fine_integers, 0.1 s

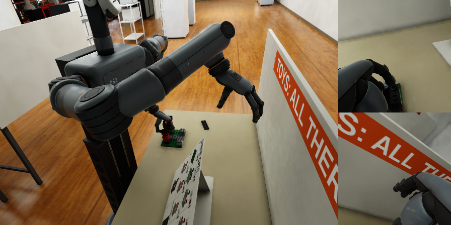R 537 49 1238, 0 0 -100, 100 0 0, 96, tips 17 -13 122, 29 106 123, 6 107 125, -18 107 121. L 99 225 854, 16 -39 -91, -85 -53 8, 14, tips 17 -25 107, 26 -66 108, 6 -45 64, -14 -43 56. Base. Camera 675 -517 1606, -49 68 -55, 84 53 -9
53688,4946,123751,-22213,-22211,2,9600,1685,-1270,12194,2906,10595,12350,560,10699,12461,-1797,10678,12108,9867,22526,85405,24854,-13514,4775,1358,1684,-2544,10679,2572,-6608,10836,560,-4496,6357,-1357,-4285,5616,0,0,0

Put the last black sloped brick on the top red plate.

53702,5008,123791,-22216,-22213,5,9600,1682,-1267,12195,2905,10594,12350,560,10697,12462,-1797,10676,12109,9869,22545,85703,24817,-13456,4829,0,1863,-3925,10252,2471,-5036,10053,560,-4503,6356,-1346,-4291,5608,2,1,-1
